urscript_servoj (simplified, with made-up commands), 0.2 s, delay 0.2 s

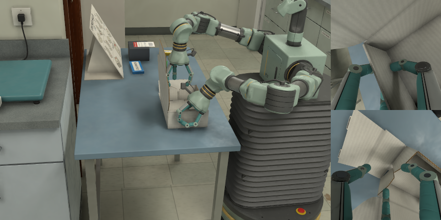R joints 106 13 -88 79 -117 118 115, 531 -20 87, 4 3 -100, -4 100 2, 78, tips 0 -47 146, 41 23 147, -41 24 147. L joints 110 51 -108 121 -143 84 -44, 562 244 32, 63 2 -78, -9 -99 -10, 9, tips 0 19 132, 5 -8 132, -7 -7 133. Torso joints 149. Base. Camera 852 1620 867, -14 -86 -49, -99 15 3
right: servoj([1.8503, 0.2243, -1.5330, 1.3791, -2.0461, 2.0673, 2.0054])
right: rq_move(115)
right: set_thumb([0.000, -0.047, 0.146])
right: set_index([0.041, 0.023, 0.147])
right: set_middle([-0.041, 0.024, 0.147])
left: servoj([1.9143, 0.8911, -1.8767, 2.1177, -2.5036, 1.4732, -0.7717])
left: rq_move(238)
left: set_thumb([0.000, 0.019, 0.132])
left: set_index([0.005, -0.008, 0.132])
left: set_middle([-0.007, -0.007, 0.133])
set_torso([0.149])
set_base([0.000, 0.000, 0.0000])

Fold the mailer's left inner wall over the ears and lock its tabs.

right: servoj([1.8318, 0.2179, -1.5528, 1.3989, -2.0707, 2.0542, 2.0304])
right: rq_move(97)
right: set_thumb([0.000, -0.046, 0.147])
right: set_index([0.049, 0.027, 0.149])
right: set_middle([-0.046, 0.025, 0.148])
left: servoj([1.9162, 0.8935, -1.8450, 2.0574, -2.3786, 1.4607, -0.8164])
left: rq_move(255)
left: set_thumb([0.000, 0.015, 0.130])
left: set_index([0.004, -0.002, 0.129])
left: set_middle([-0.003, -0.002, 0.130])
set_base([0.000, 0.000, -0.0001])
